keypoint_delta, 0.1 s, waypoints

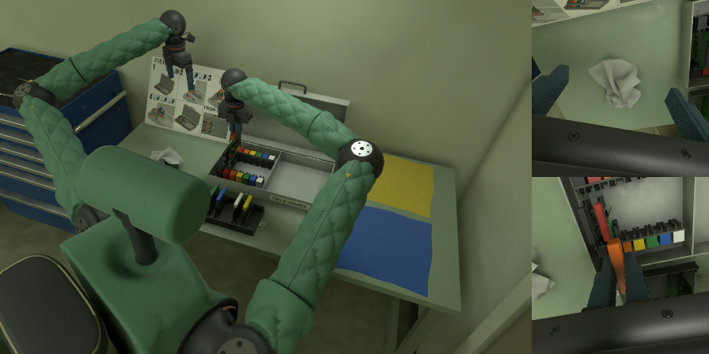R -84 787 1069, 0 100 0, 94 0 -33, 11. L -298 675 1245, 0 100 0, 73 0 -69, 110. Base. Camera 1835, 2 68 73, 100 -3 0

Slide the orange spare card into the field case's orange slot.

R510521520512500498492499505 L501500500
